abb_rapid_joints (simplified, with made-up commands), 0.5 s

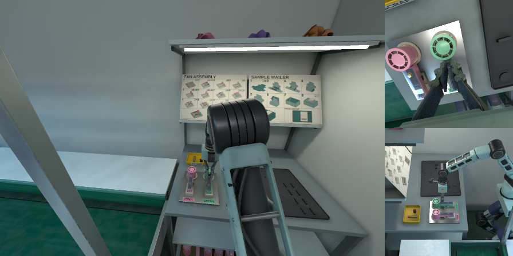R joints -18 29 -20 94 12 59 2, 541 24 77, 0 1 -100, -14 -99 -1, 8. Torso joints 235. Camera 12 132 605, 91 -3 -42, -3 -100 0
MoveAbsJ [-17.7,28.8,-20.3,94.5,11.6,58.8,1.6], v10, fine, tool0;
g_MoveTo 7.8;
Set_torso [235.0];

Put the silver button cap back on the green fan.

MoveAbsJ [-17.3,30.3,-19.8,95.0,12.2,57.0,1.2], v20, fine, tool0;
g_MoveTo 0.2;
